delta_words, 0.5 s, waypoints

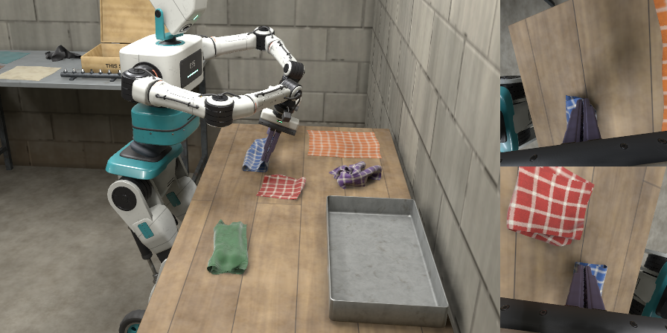R 53 820 1905, -31 95 3, -94 -31 9, 3. L 80 820 2162, -32 95 3, 94 32 -10, 2. Base. Camera 876, 0 41 91, 100 0 0

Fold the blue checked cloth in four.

R right 39 down 28 near 4 tipleft 4 open 2 L right 39 down 28 near 4 tipleft 4 open 2 B500500500
